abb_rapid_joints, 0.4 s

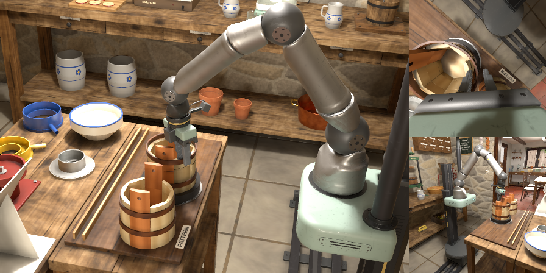R joints -27 30 -29 111 15 51 126, 487 24 169, -12 -5 -99, -70 71 5, 26. Torso joints 501. Base. Camera 187 1356 1042, 15 -85 -50, -98 -20 4
MoveAbsJ [-27.5,30.1,-29.1,110.9,15.0,50.5,125.7], vmax, fine, tool0;
g_MoveTo 26.1;
Set_torso [501.2];
Set_base [0.0,0.0,0.0];

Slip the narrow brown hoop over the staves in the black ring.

MoveAbsJ [-27.3,28.1,-29.4,110.6,13.7,52.2,124.1], vmax, fine, tool0;
g_MoveTo 42.1;
Set_base [0.0,0.2,0.0];
